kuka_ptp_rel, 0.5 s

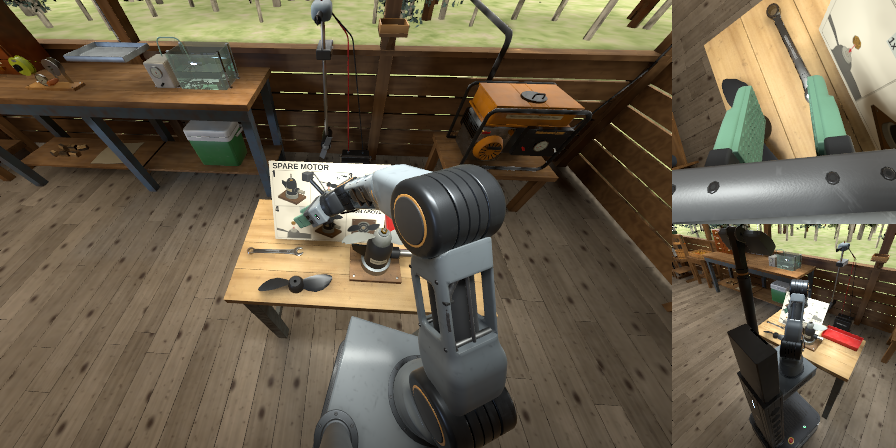R joints -37 32 104 74 46 80, 398 413 204, -14 75 -64, 97 -4 -25, 36. Torso joints 512. Base. Head 17 53. Camera 11 188 752, 57 18 -80, 29 -96 0

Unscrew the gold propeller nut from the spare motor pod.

PTP_REL {A1 10.31, A2 -16.40, A3 10.67, A4 -18.54, A5 -1.39, A6 21.86}
GRIP(33.1)
